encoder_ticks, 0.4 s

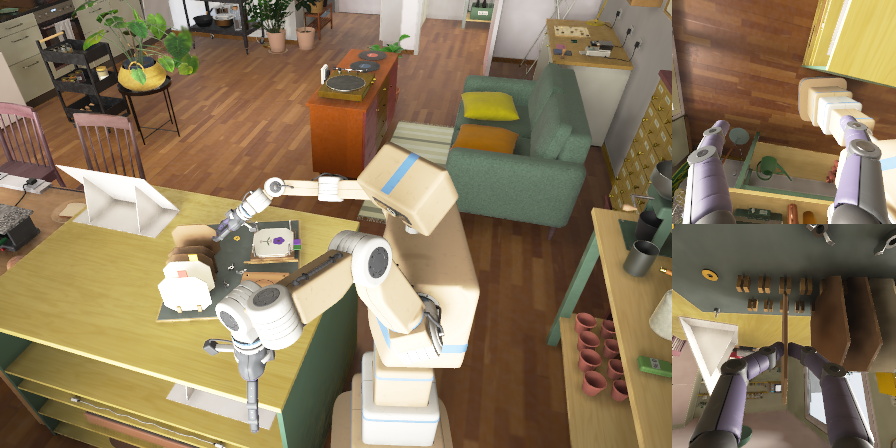R joints 61 36 -45 60 -42 -29 -21, 681 -362 151, 76 8 -64, -10 99 0, 0, tips 0 -5 145, 0 8 146. L joints 158 1 126 78 84 72 -59, 339 425 443, 0 0 -100, 0 -100 0, 126, tips 0 75 146, 0 -74 147. Torso joints 575. Base. Camera 163 905 1241, 4 -78 -63, -100 -4 -1
2747,2460,1538,2735,1565,1714,1815,0,0,-5,145,0,8,146,3843,2057,3477,2932,3003,2866,1381,126,0,75,146,0,-74,147,575,0,0,2048

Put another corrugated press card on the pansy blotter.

2729,2593,1652,2954,1327,1728,2091,0,0,20,128,0,-29,120,3846,2060,3484,2928,3003,2872,1387,126,0,75,146,0,-74,147,574,0,0,2048
